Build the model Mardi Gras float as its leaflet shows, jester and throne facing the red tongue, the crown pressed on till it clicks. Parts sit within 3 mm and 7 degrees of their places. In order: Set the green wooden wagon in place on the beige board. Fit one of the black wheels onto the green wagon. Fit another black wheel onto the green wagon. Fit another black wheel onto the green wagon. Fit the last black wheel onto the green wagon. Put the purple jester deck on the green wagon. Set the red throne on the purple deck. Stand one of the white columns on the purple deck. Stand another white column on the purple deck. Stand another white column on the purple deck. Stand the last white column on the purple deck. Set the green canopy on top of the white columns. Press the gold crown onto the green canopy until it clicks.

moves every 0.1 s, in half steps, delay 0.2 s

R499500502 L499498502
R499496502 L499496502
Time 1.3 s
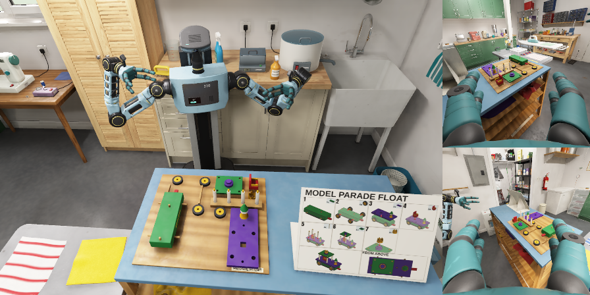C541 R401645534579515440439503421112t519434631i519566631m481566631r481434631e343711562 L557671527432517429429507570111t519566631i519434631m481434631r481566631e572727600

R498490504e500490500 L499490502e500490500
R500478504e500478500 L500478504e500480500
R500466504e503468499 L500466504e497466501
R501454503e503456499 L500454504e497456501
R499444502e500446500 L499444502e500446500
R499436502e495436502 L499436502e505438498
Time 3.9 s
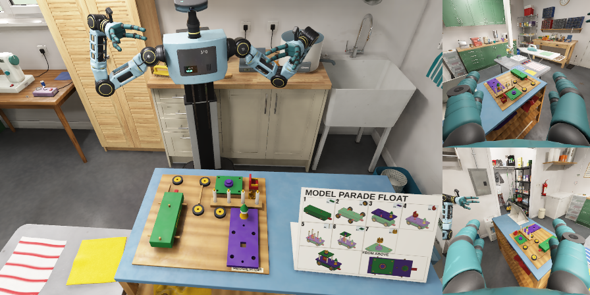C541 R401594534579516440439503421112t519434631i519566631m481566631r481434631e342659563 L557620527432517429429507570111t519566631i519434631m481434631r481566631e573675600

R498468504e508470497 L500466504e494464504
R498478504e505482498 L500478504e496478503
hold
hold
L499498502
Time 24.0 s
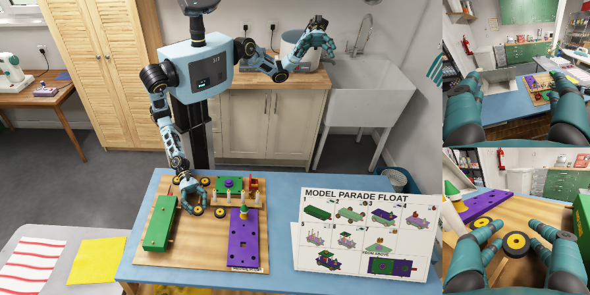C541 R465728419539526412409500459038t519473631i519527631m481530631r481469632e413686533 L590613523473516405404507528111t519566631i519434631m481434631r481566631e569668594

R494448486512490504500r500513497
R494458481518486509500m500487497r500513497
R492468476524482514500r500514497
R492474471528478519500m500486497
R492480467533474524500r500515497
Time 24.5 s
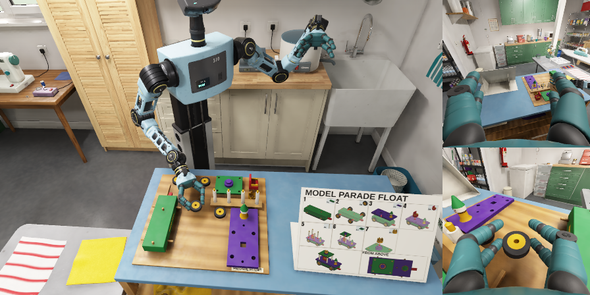C541 R464717416543534416411500454038t519473631i519527631m481530631r481470631e386681513 L590612523473516405404507528111t519566631i519434631m481434631r481566631e569668594

R490482461536472527500m500485497e419382306
R490484457537468532500m500484497r500516497
R491488455537466537500
R491490453538466540500r500516496
R484492447535470541500m500483496r500517496
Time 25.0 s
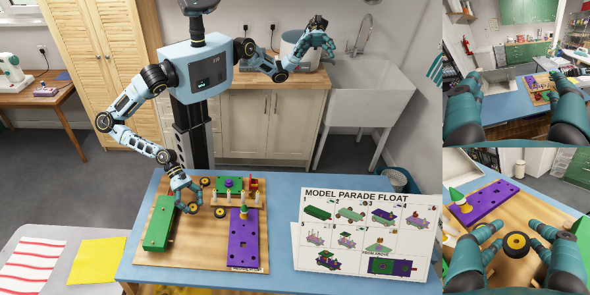C541 R463714409548561438423497437039t519473631i519527631m481530631r481470631e371657474 L590612523474516405404507528111t519566631i519434631m481434631r481566631e569668594

R477494443534472544500m500482496
R480496447533468546500
R488502453534464549500r500518495
R493506456533460550500m500481495
R496512455529460553500m500480495r500519495
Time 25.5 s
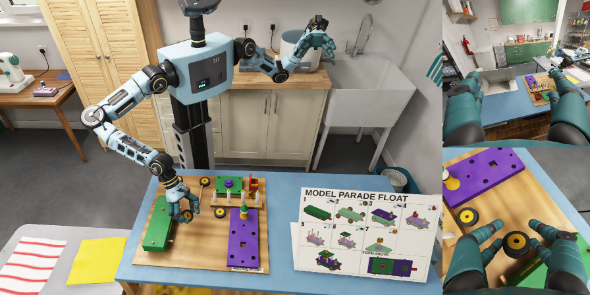C541 R459715398534588466441492420039t519472631i519527631m481530631r481470631e380648456 L590612523474517405404507528111t519566631i519434631m481434631r481566631e569668594

R496516455526460556500
R495518457522462558500m500479495r500519495
R493522461517462558500r500520495
R490526461512466556500m500478494
R487534460508470551500
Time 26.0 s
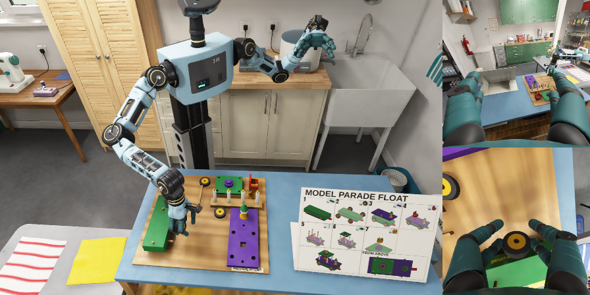C541 R457718388502600492471493405039t519472631i519527631m481530631r481470631e403659446 L590612523474517405404507528111t519566631i519434631m481434631r481566631e569668594

R487540464503478538500r500521495
R490548475499486524500m500477493
R494542486
Rm500476493r500522494
R497512501497500501500
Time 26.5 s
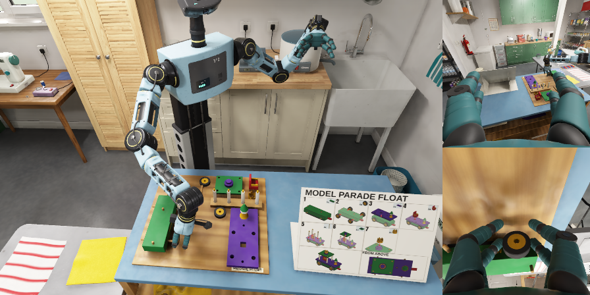C541 R454726381474597495491493401039t519472631i519527631m481530631r481470631e421659442 L590613523474517405404507528111t519566631i519434631m481434631r481566631e569668595

Rm500476493
Rr500524493
Rm500475493
hold
Rr500525493
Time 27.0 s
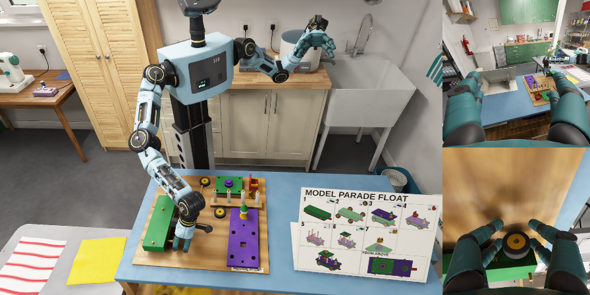C541 R454729381473596494492492401039t519472631i519527631m481529631r481470631e421660442 L590612523473517405404507528111t519566631i519434631m481434631r481566631e569668594

R499498502m500474492
Rr500526492
R501498503
Rm500473492
Rr500527492
hold
Rm500472491r500528491
R495500504
R493500505
R490500506r500529490
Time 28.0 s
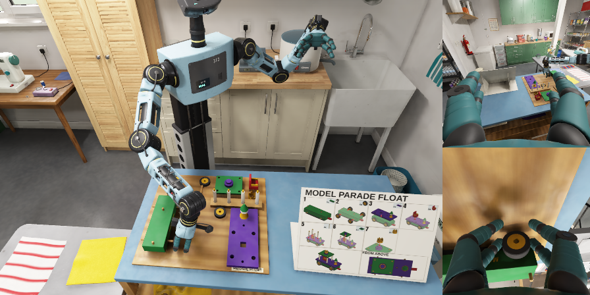C541 R455729381473596494492492401039t519472631i519527631m481529631r481470631e421660442 L590612523473517405404507528111t519566631i519434631m481434631r481566631e569668594

R487498504m500471491
R485498503
R483500503r500530490
R485500503m500470490
R485500503
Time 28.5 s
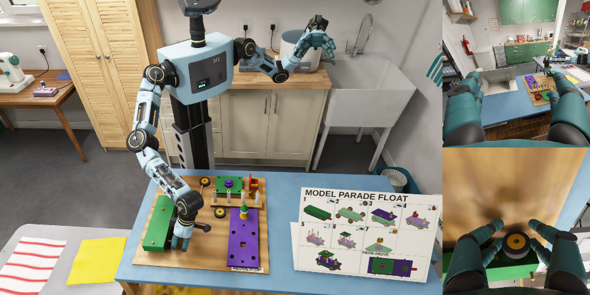C541 R452729381473596494492491401039t519472631i519527631m481530631r481470631e419660443 L590612523473517405404507528111t519566631i519434631m481434631r481566631e569668594

R485498503m500469490r500531489
R483498503
R483498503
R485500503m500468489
R489500503r500532488
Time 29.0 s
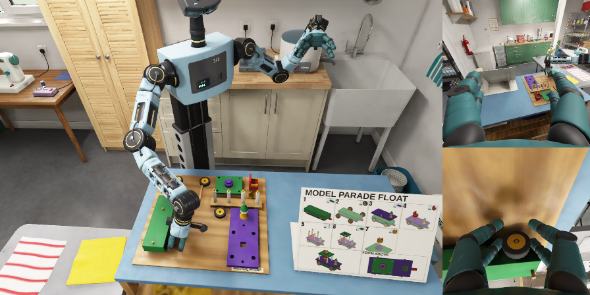C541 R449729382473596494492491401039t519472631i519527631m481529631r481470631e416660443 L590612523473517405404507528111t519566631i519434631m481434631r481566631e569668594

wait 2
Rm500467488r500533488
hold
R497498501t500493500i500507500m500473490r500527490
Rt500488500i500512500m500478493r500522493
Rm500480493r500520493
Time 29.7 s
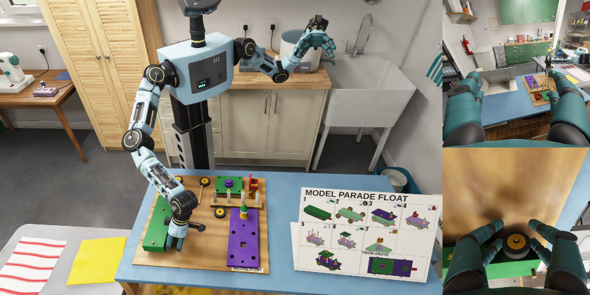C541 R448729382473596494492492401040t519472631i519528631m481530631r481471631e415660443 L590612523473517405404507528111t519566631i519434631m481434631r481566631e569668594

Rt500494500m500482494r500518494
Rm500483495r500517495
Rm500485495r500515495
Rm500486496r500513496
Rm500488497r500512497
Rm500489498r500510498
R499498502500498500500m500491498r500509498
Rm500493499r500507499
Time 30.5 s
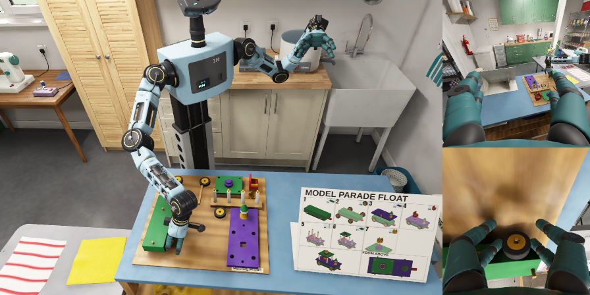C541 R448729382473596494492492401061t519461631i519539631m481530630r481470630e415660443 L590612523473517405404507528111t519566631i519434631m481434631r481566631e569668594

Rm500494499r500506499
Rm500496499r500504499
Rm500497499r500503500
Rm500499500r500501500
Rm500501500r500500501
Rm500502500r500499500
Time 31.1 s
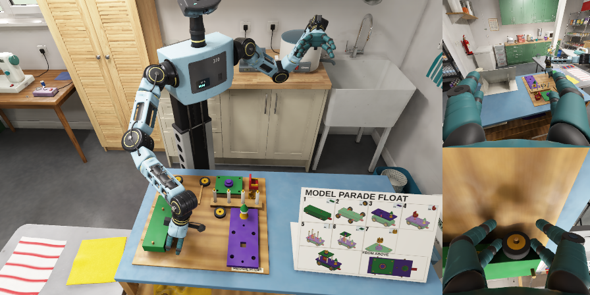C541 R448729382473596494493492401061t519461631i519539631m481531630r481468630e415660443 L590612523473517405404507528111t519566631i519434631m481434631r481566631e569668594

Rm500503500r500498500
Rm500504501r500497500
Rm500506501r500495501
Rr500495500
Rr500496500
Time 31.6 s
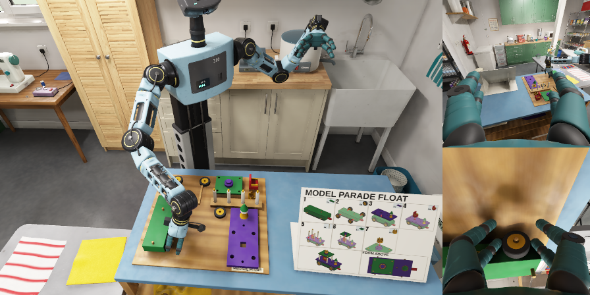C541 R448729382473596494493492401061t519461631i519539631m481535631r481465631e415660443 L590612523473517405404507528111t519566631i519434631m481434631r481566631e569668594

Rm500502500r500497500
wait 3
R499496502
R505478503
R512456506
R522430518499498493500
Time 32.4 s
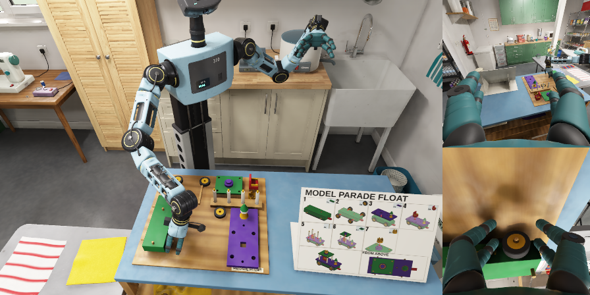C541 R448729382473596494493492401061t519461631i519539631m481539631r481461631e414660443 L590612523473517405404507528111t519566631i519434631m481434631r481566631e569668594

R530416533500494487500
R533416555499486470500e428476508
R534428574501480458500e406472522
R530446591503474445500
R527460601506472440500
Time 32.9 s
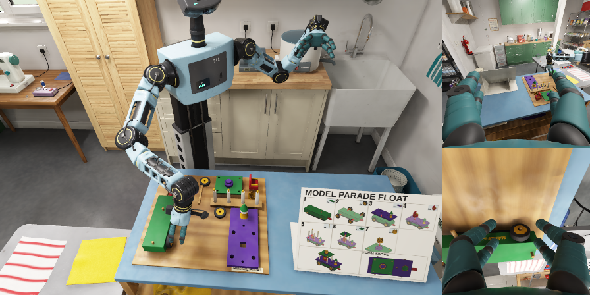C541 R454713388484598491497491400062t519461631i519539631m481539631r481461631e403656444 L590612523473517405404507528111t519566631i519434631m481434631r481566631e569668594

R524474607509468437500
R523482608512468437500
R521490609517468437500
R521494609519468436500
R518500606521468437500
